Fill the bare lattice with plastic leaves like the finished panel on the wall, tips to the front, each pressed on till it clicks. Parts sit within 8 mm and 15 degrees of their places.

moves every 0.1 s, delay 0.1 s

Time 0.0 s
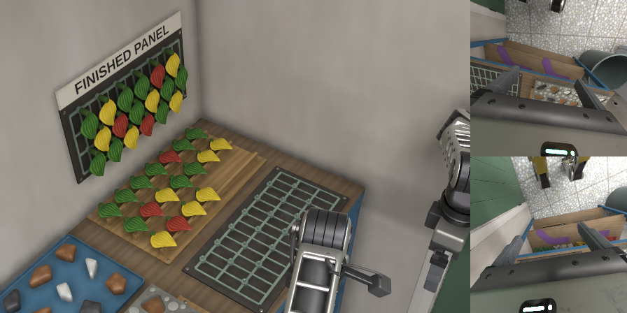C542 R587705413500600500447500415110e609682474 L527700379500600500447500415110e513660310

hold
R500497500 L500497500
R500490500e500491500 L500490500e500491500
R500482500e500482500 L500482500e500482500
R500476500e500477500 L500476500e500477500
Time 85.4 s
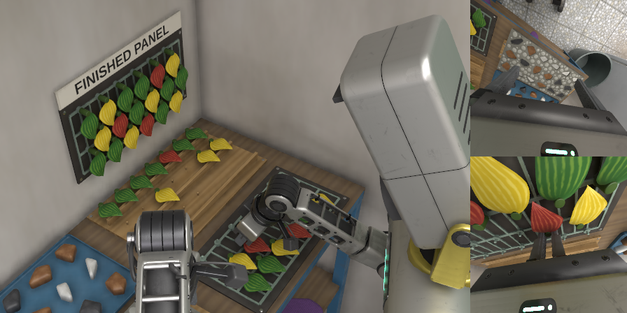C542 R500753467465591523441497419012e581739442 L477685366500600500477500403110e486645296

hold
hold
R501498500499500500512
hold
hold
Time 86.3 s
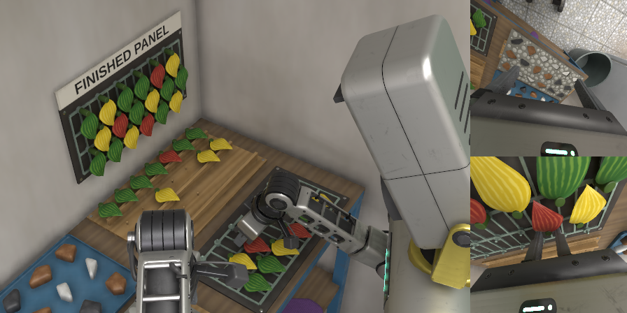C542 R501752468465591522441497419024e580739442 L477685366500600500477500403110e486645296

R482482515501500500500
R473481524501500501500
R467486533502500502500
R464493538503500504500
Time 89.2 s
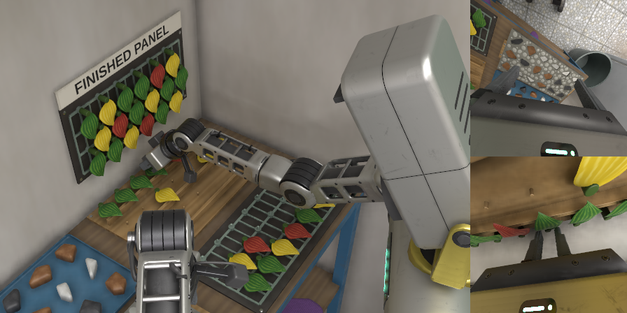C542 R440751529444574538443500418020e532708469 L477685366500600500477500403110e486645296

R498503502500500500496
hold
R500500500500500500496
hold
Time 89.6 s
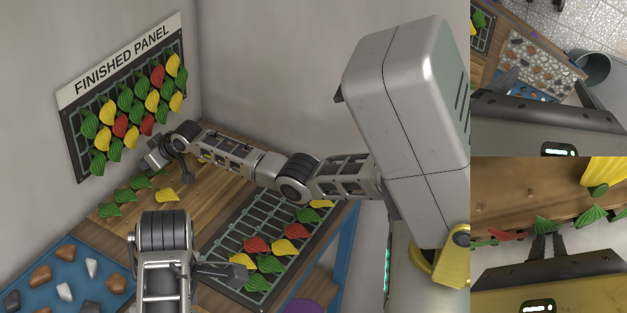C542 R440752530444574538444500417013e531707469 L477685366500600500477500403110e486645296

R501500500500500500497
hold
R501500500500500500497
R500500500500500500497
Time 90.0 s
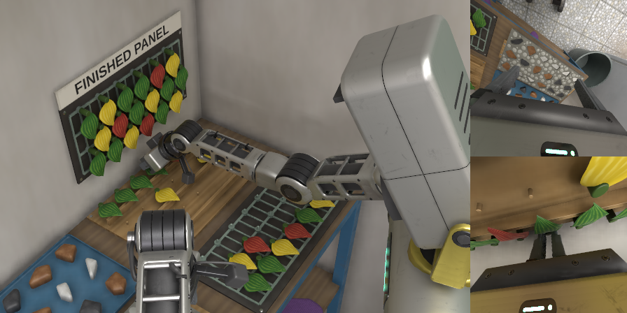C542 R440752530444574538444500417012e531707469 L477685366500600500477500403110e486645296

R500500500500500499497
hold
R501500500500500500497
hold
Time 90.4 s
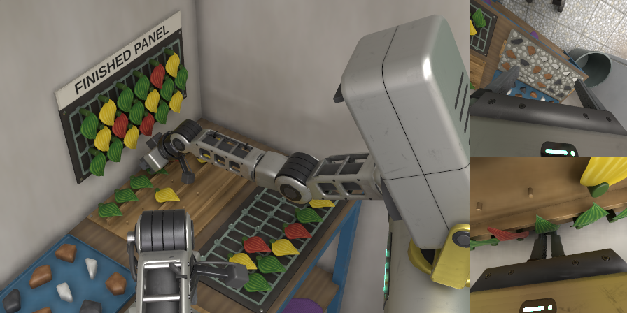C542 R440752530444574538444500417010e531707469 L477685366500600500477500403110e486645296

hold
R500496500
R501491499500500500506
R504486497
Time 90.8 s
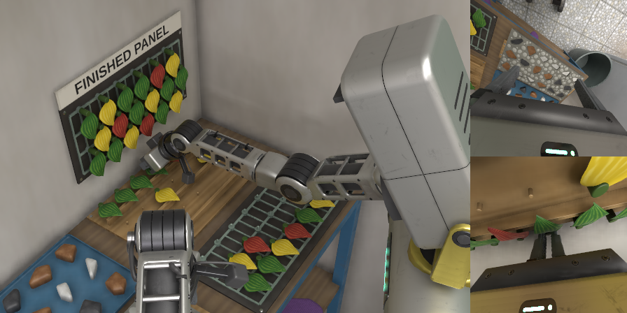C542 R440751530444574538444500417011e531707469 L477685366500600500477500403110e486645296

R509484494
R517479488
R527478481
R536485475
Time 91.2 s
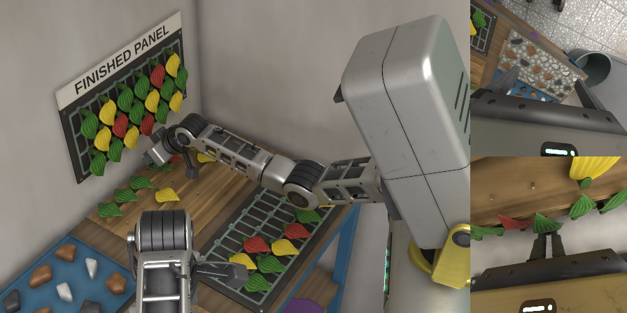C542 R445744526444574538444500417012e539716468 L477685366500600500477500403110e486645296

R541494470
R543501468499501500500
R543502468
R544502468499500500506
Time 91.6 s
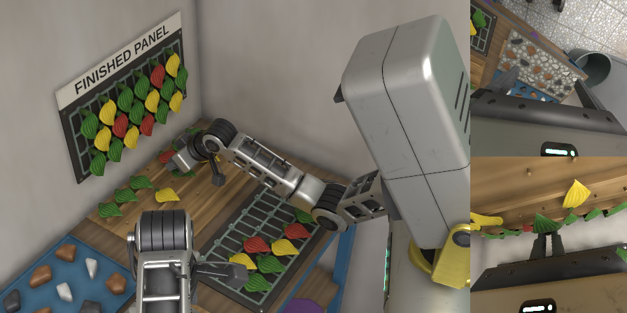C542 R463741513444573538443500418012e556729462 L477685366500600500477500403110e486645296

R544503467499500500500
R543503468
R543502468499501499500
R543502468498501499500
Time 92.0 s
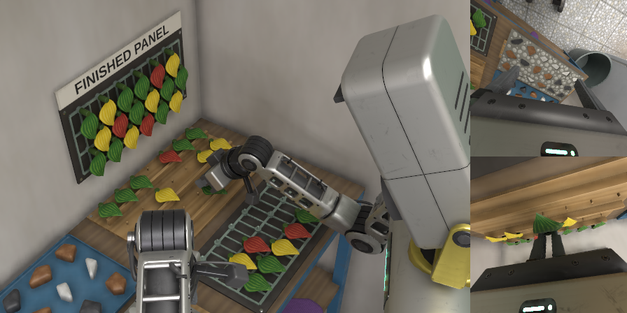C542 R481742499444574538443499418012e574735454 L477685366500600500477500403110e486645296

R543503468
R542503469
R540503470499501500500
R533507476
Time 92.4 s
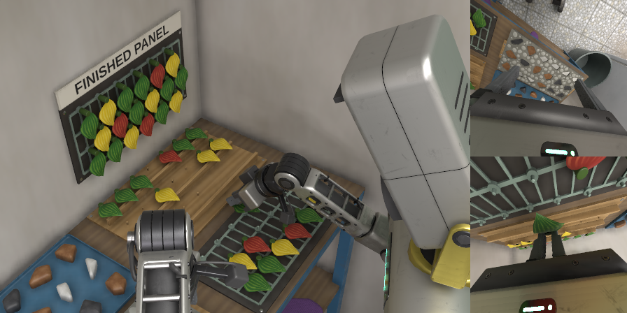C542 R500742485445575537442498418012e592737444 L477685366500600500477500403110e486645296

R525511482
R514513490
R505512496
R500508499
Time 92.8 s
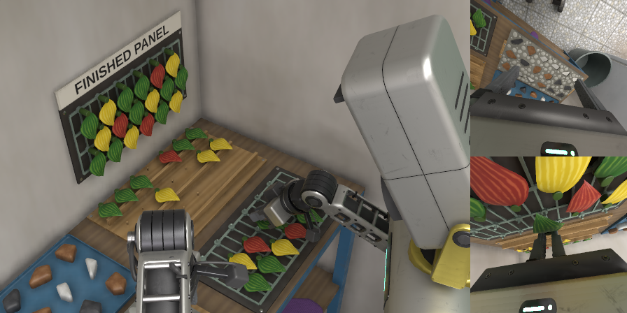C542 R509746479445575537442497419012e601736437 L477685366500600500477500403110e486645296

hold
R500501500
hold
hold
R500501500498500499500
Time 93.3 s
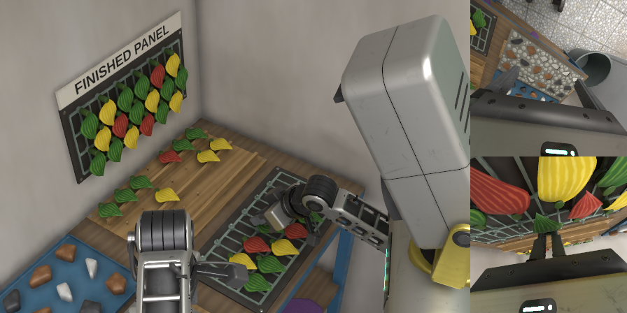C542 R509748479445575537442497419012e602736437 L477685366500600500477500403110e486645296

R501503501497499498500
R501505501
R501506500
R500504499
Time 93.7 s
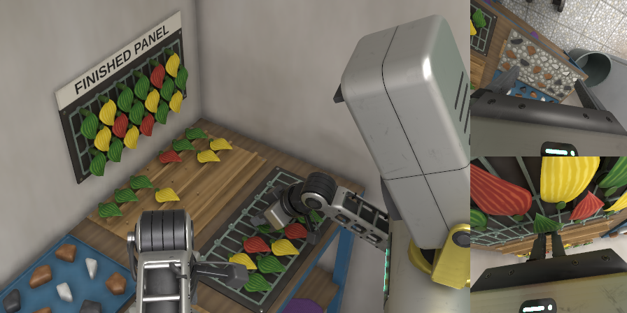C542 R509749479446577535442496418012e602735438 L477685366500600500477500403110e486645296

hold
hold
hold
R501505500500500500492
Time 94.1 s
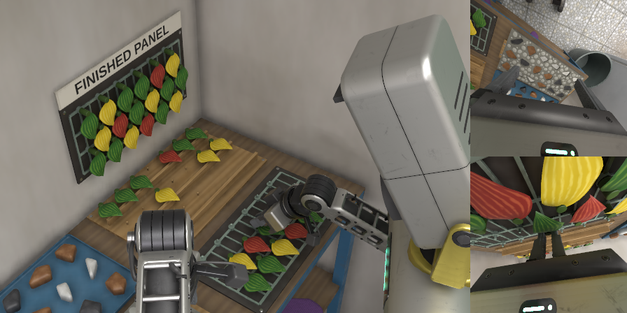C542 R509750479446576535442496418012e602736438 L477685366500600500477500403110e486645296

R501510500
R501511500
R501511500
R501506499
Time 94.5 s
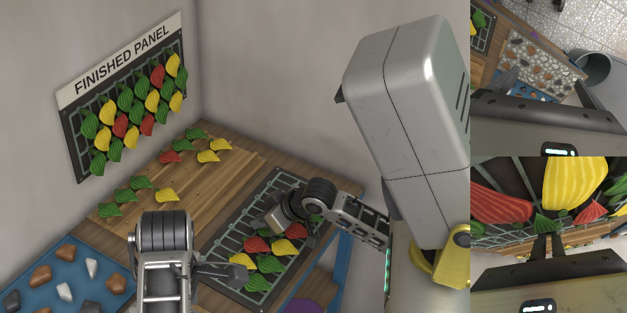C542 R509751479445575536442496418012e603735436 L477685366500600500477500403110e486645296

R501500499
R501498499
hold
hold
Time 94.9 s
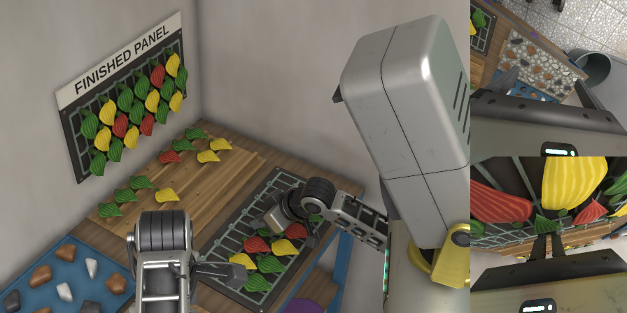C542 R509751479446576535442497418012e602736437 L477685366500600500477500403110e486645296

hold
R501498499499500500512
hold
R501498499
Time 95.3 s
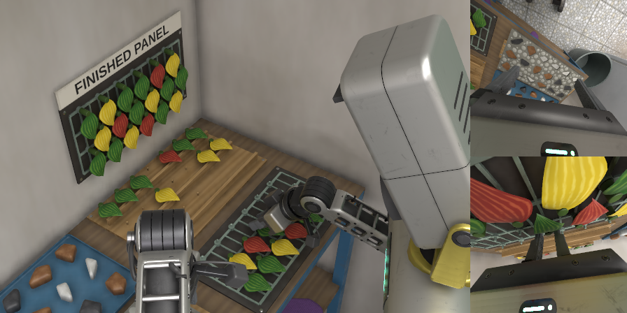C542 R509751479446577535442496418024e602735437 L477685366500600500477500403110e486645296

hold
R499499501
R496494504
R491487508
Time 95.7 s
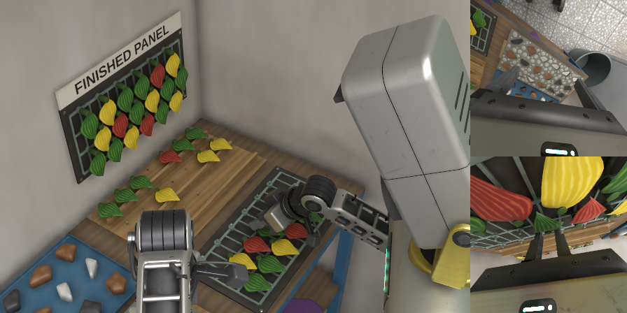C542 R508750479446577535442496418024e601736438 L477685366500600500477500403110e486645296

R483483519500500499500
R476482530499500498500
R474488540498500497500
R475495547498500495500
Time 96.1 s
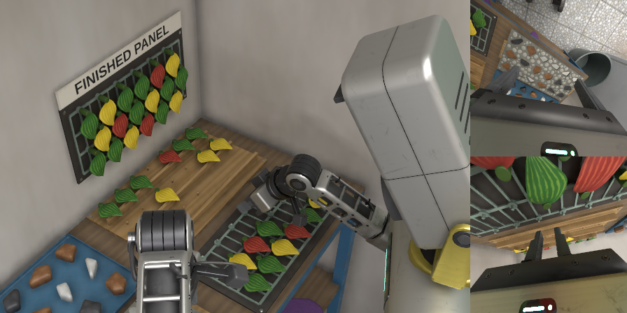C542 R499743491448579533442496419024e586736451 L477685366500600500477500403110e486645296

R475499549498500495500
R475499549498500495500
R475499549498499495500
R476499549498499495500
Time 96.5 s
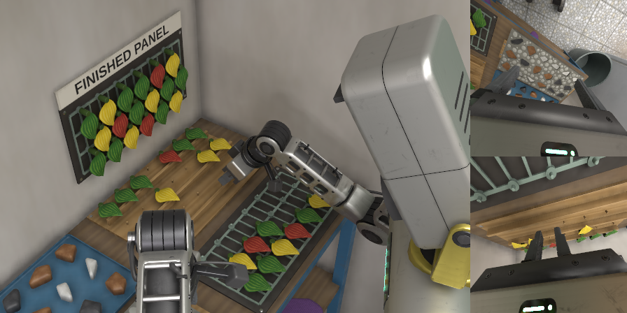C542 R489743512454584530442498418024e571730466 L477685366500600500477500403110e486645296

R476500548498500495500
R477500545498500496500
R480500539498499496500
R484501532498499495500
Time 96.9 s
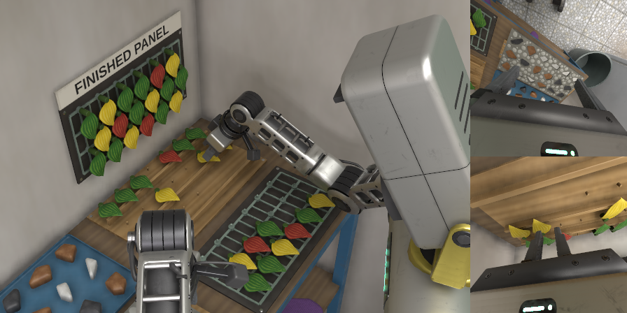C542 R480743532460588526443499418024e557719477 L477685366500600500477500403110e486645296

R489501522498499495500
R493501514498500495500
hold
hold
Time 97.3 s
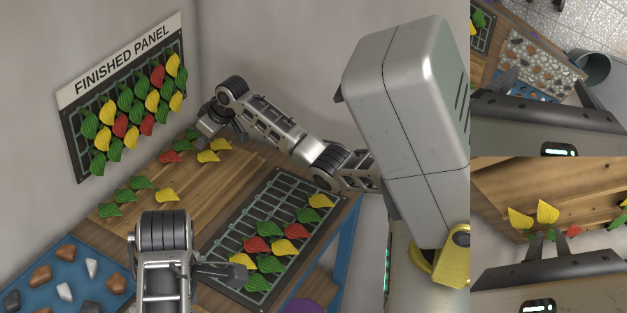C542 R476743539466591523443500418024e549711481 L477685366500600500477500403110e486645296

R500501500
hold
hold
R498504501
R496509502
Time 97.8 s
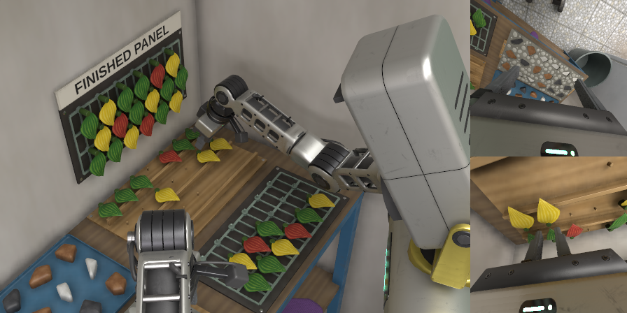C542 R476744539466591524443500418024e549711481 L477685366500600500477500403110e486645296

R493515503
R492519504
R493519505
R494515504500500500496
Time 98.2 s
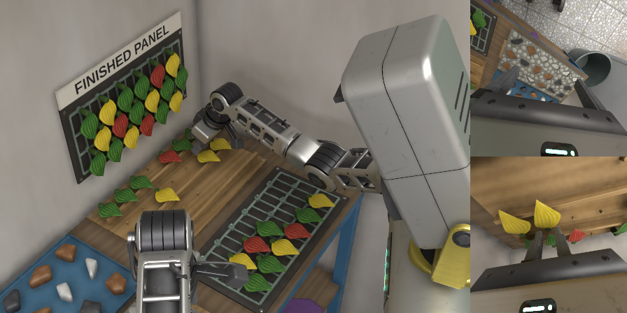C542 R473751541466591524443500418024e546709481 L477685366500600500477500403110e486645296

R496510503
R498507502500500500496
R499503501
R499501500500500500496
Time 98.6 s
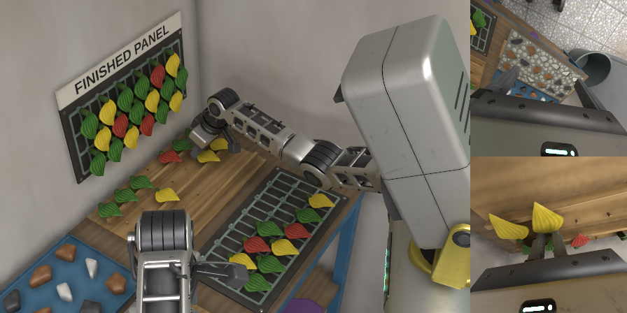C542 R472754542466591523443500418016e544708481 L477685366500600500477500403110e486645296

hold
R500500500500500500497
hold
R500500499500500500497
R500500499500500500497
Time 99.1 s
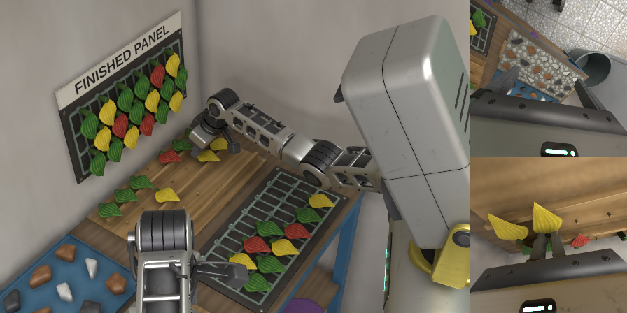C542 R472754542466591524443500418011e544708481 L477685366500600500477500403110e486645296

R500500500500500500497
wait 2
R500496500500500500497
R500491499
R503487497
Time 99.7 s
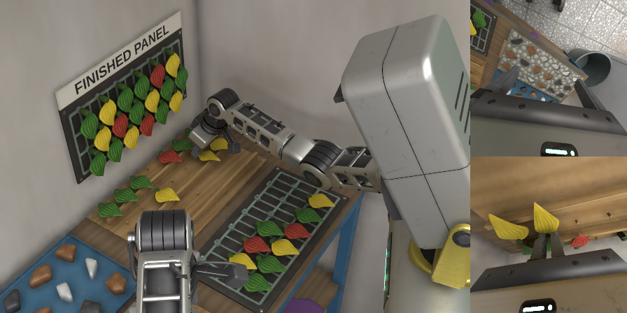C542 R472753542466591524443500418010e545708481 L477685366500600500477500403110e486645296

R507486494
R515481489
R522478481
R529484472
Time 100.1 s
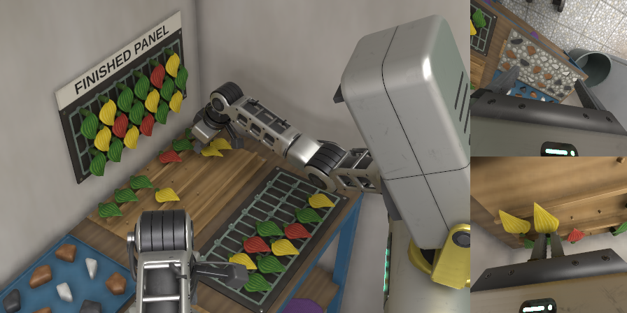C542 R476746538466591524443500418009e551713480 L477685366500600500477500403110e486645296

R532494464
R533500461499500500500
R534502461
R534503460498501501500
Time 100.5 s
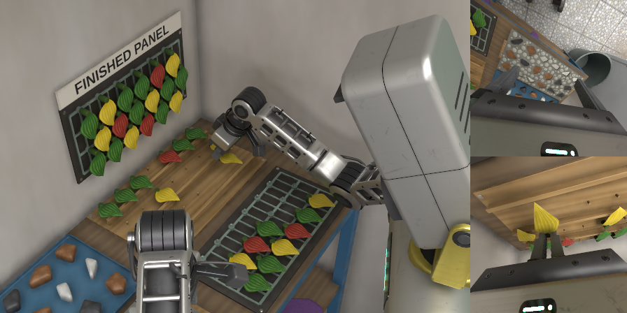C542 R490743523465591524443500418009e567724474 L477685366500600500477500403110e486645296

R533503460
R533503460
R533503461
R532503462498501500500
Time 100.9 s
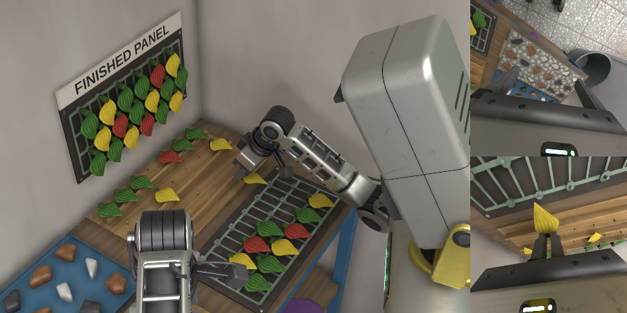C542 R504743506464591523443498418009e581731465 L477685366500600500477500403110e486645296

R530504465
R524508472
R517512479
R509514489
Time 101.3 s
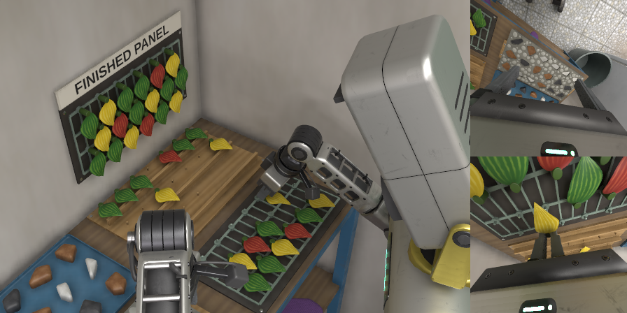C542 R515746492464591522442497419009e592734455 L477685366500600500477500403110e486645296

R503512496
R500507499
R500503500
hold
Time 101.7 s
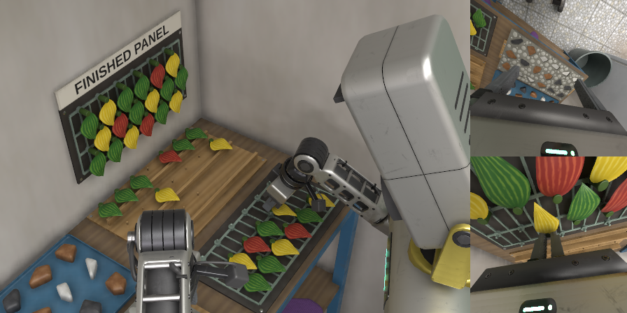C542 R516750490464591522442497419009e594734453 L477685366500600500477500403110e486645296

R500500500
hold
R500500500
R500501501
R501504501
R501506500
